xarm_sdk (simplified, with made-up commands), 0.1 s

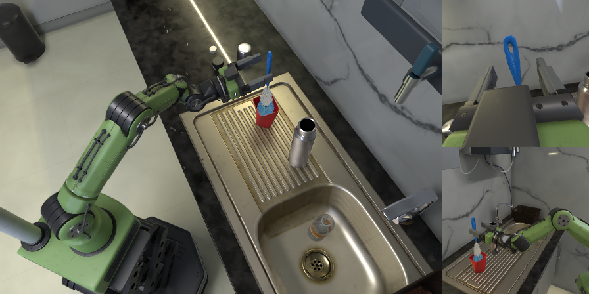R 610 -329 1132, 69 -72 13, -72 -69 0, 74. Camera -63 -536 1905, 43 25 -87, 39 -92 -7
arm.set_servo_cartesian([609.8, -329.2, 1132.3, -0.1, -82.7, 133.8])
arm.set_gripper_position(668)

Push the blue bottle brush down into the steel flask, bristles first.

arm.set_servo_cartesian([628.8, -348.6, 1135.9, -0.6, -82.9, 134.6])
arm.set_gripper_position(488)
